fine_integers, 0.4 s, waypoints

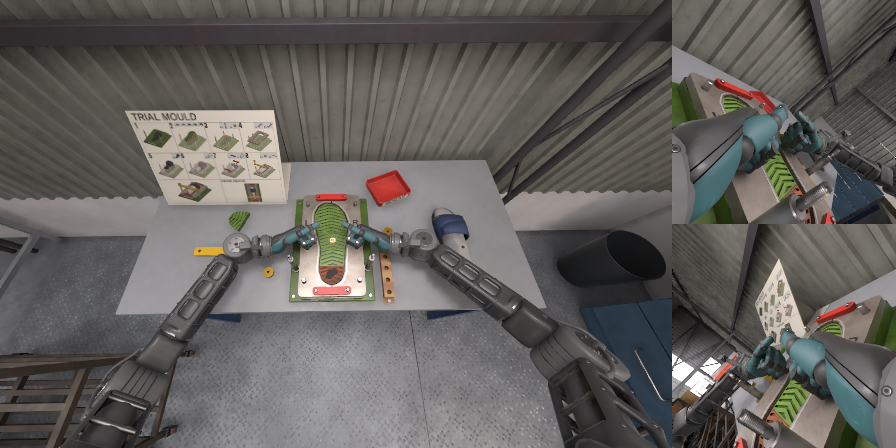R 444 -18 70, -49 85 -16, 87 50 0, 0, tips 54 100 78, 23 47 57, 5 45 55, -12 44 59. L 443 47 69, -47 -87 -16, -88 47 0, 0, tips 55 -100 78, 23 -47 56, 5 -46 59, -12 -44 64. Base. Head 0 63. Camera 223 0 673, 45 0 -89, 0 -100 0
44433,-1841,7032,-8997,-15518,-7603,0,5414,10034,7804,2272,4737,5668,517,4469,5513,-1228,4367,5852,44334,4672,6936,9298,-15432,7816,0,5471,-10034,7826,2323,-4723,5644,533,-4627,5858,-1179,-4391,6394,0,0,0,-17,11025

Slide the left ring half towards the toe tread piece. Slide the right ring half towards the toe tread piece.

45152,-2837,7574,-9241,-15586,-7624,0,5408,10034,7813,2305,5092,5488,524,4739,5213,-1250,4503,5517,44991,5650,7406,9573,-15448,7925,0,5471,-10042,7820,2358,-5087,5467,534,-4857,5418,-1179,-4391,5894,-1,20,4,-29,11023
